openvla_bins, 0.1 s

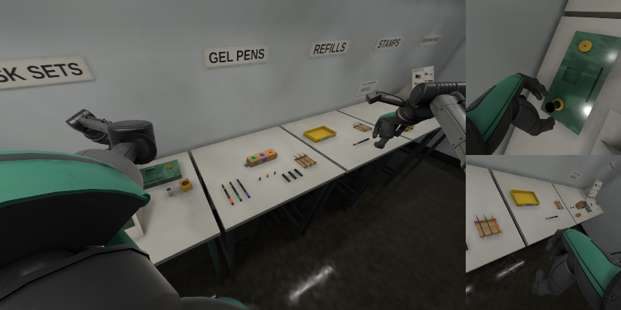R 491 -43 539, 2 78 62, 50 -55 67, 26, tips 16 19 107, 16 76 108, 6 43 75, -10 40 66, -22 39 60. L -502 32 698, -4 95 32, -13 32 -94, 44, tips 15 -17 124, 24 -76 126, 6 -76 125, -10 -40 66, -22 -39 59. Base. Head 35 38. Camera 580, -2 -78 -63

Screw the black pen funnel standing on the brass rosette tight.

128 128 128 128 128 128 71 128 128 128 128 128 128 128 128 128 128 128 128 128 128 128 128 134 131 128 125 126 116 128 128 128 128 128 128 128 128 128 128 128 128 128 128 128 128 128 128 128 128
